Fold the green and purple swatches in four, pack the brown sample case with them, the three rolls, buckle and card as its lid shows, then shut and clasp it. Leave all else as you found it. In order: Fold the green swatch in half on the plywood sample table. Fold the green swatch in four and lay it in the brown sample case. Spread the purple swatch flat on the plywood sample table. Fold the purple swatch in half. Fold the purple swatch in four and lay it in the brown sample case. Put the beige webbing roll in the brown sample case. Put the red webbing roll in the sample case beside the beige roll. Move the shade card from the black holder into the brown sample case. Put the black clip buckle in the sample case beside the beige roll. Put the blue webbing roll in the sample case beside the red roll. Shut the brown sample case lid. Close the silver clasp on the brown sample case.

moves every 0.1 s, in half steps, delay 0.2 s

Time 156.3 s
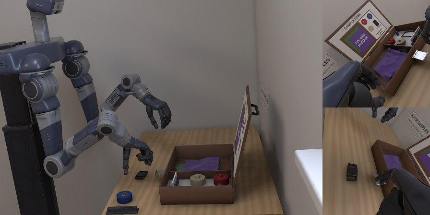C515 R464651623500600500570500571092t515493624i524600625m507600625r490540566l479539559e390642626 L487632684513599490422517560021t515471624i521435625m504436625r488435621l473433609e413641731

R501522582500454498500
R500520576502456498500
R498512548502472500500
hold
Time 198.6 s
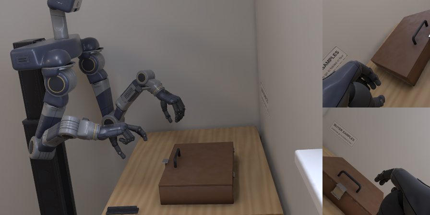C515 R464627612557582505582443507088t515495624i524598625m506598625r490540566l479539559e367634655 L503632701513599489422517560021t515471624i521435625m504436625r488435621l473433609e429641749

done
